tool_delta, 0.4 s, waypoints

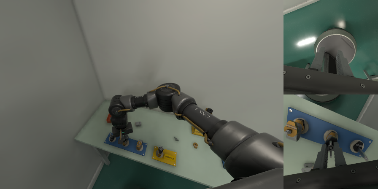R -110 656 318, 0 100 0, -95 0 -30, 16. L -283 729 -1, 0 100 0, 74 0 67, 30. Base. Camera 748, 0 67 74, 100 0 0

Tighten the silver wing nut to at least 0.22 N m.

R501499500500500442531 L500500500 B500500500
